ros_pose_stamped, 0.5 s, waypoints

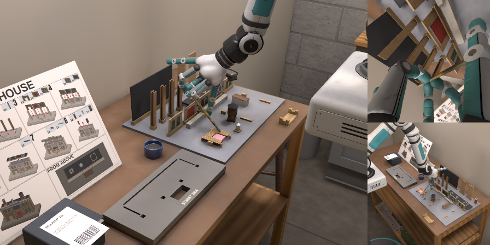R 607 -61 127, 65 25 -72, -18 97 17, 3, tips 0 -8 132, 100 -32 140, 6 8 133, -6 8 133, -100 -33 140. Base. Camera -16 952 690, 45 -74 -49, -84 -54 4
pose: {position: {x: 0.6065, y: -0.0614, z: 0.1267}, orientation: {x: -0.055, y: 0.925, z: 0.114, w: 0.357}}
gripper: {position: 0.0028}
thumb: {thumb_x: 0.0000, thumb_y: -0.0080, thumb_z: 0.1323}
index: {index_x: 0.0999, index_y: -0.0325, index_z: 0.1400}
middle: {middle_x: 0.0059, middle_y: 0.0082, middle_z: 0.1331}
ring: {ring_x: -0.0063, ring_y: 0.0077, ring_z: 0.1327}
little: {little_x: -0.1000, little_y: -0.0325, little_z: 0.1400}
base: {forward: 0.0000, left: 0.0000, turn_left: 0.000}

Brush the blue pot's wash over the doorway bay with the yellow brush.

pose: {position: {x: 0.6202, y: -0.0614, z: 0.1261}, orientation: {x: -0.055, y: 0.925, z: 0.114, w: 0.358}}
gripper: {position: 0.0000}
thumb: {thumb_x: 0.0000, thumb_y: -0.0028, thumb_z: 0.1282}
index: {index_x: 0.0998, index_y: -0.0324, index_z: 0.1404}
middle: {middle_x: 0.0000, middle_y: 0.0015, middle_z: 0.1262}
ring: {ring_x: -0.0023, ring_y: 0.0039, ring_z: 0.1290}
little: {little_x: -0.0998, little_y: -0.0324, little_z: 0.1404}
base: {forward: -0.0001, left: 0.0000, turn_left: 0.000}
